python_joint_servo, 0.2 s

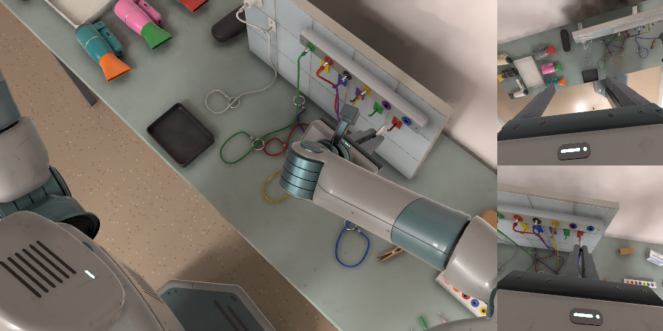R joints 105 16 -101 125 -127 88 -73, 605 13 265, 70 7 -71, 10 -100 0, 8. L joints -18 136 33 81 133 -102 17, 518 452 555, 0 0 -100, 0 -100 0, 128. Torso joints 708. Base. Camera 221 -206 1185, 18 33 -93, 77 -63 -7
right.servo_j([1.825, 0.288, -1.764, 2.177, -2.208, 1.531, -1.274])
right.gripper.move(0.008)
left.servo_j([-0.314, 2.381, 0.583, 1.406, 2.317, -1.786, 0.292])
left.gripper.move(0.128)
torso.move(0.708)
base.move(0.000, 0.000, 0.000)

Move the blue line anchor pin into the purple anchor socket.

right.servo_j([1.819, 0.234, -1.758, 2.112, -2.202, 1.526, -1.284])
right.gripper.move(0.000)
left.servo_j([-0.312, 2.382, 0.584, 1.409, 2.318, -1.786, 0.294])
